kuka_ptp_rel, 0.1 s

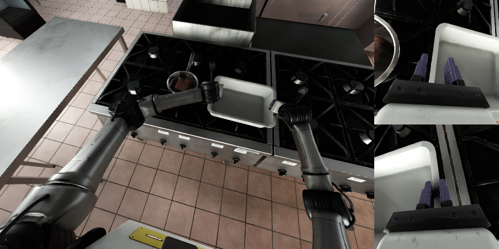R joints 41 37 -35 81 -148 52 30, 706 -343 136, 77 5 -64, -3 -99 -11, 16. L joints 67 13 -75 81 -159 70 70, 687 0 190, 77 -6 -64, -3 -100 7, 38. Torso joints 486. Base. Camera 218 16 697, 40 11 -91, 26 -97 0

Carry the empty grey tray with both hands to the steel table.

R: GRIP(13.0)
L: PTP_REL {A1 -0.23, A2 -0.63, A3 -0.12, A4 -1.83, A5 -0.24, A6 -1.28, A7 -0.26}
L: GRIP(34.2)
